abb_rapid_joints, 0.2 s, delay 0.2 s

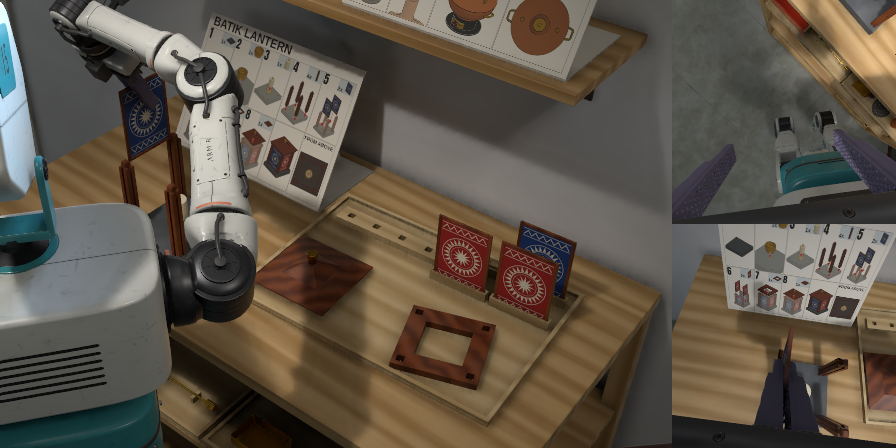R joints 115 10 -108 54 -93 95 -90, 650 -201 1104, 31 -39 -87, -79 -61 0, 3. L joints 150 32 -100 106 -35 99 -107, 284 112 1211, 0 0 -100, 0 -100 0, 128. Torso joints 347. Base. Camera -885 -145 1991, 76 -21 -61, -25 -97 1
T_ROB_R: MoveAbsJ [114.9,10.5,-108.1,53.6,-92.6,95.1,-89.7], vmax, fine, tool0;
T_ROB_R: g_MoveTo 3.2;
T_ROB_L: MoveAbsJ [150.2,32.3,-100.1,105.7,-35.2,98.9,-106.7], vmax, fine, tool0;
T_ROB_L: g_MoveTo 128.0;
Set_torso [347.5];
Set_base [0.0,0.0,0.0];

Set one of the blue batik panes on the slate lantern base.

T_ROB_R: MoveAbsJ [113.6,11.3,-108.5,55.7,-93.3,93.8,-87.8], vmax, fine, tool0;
T_ROB_R: g_MoveTo 0.0;
Set_base [-0.2,0.0,0.0];
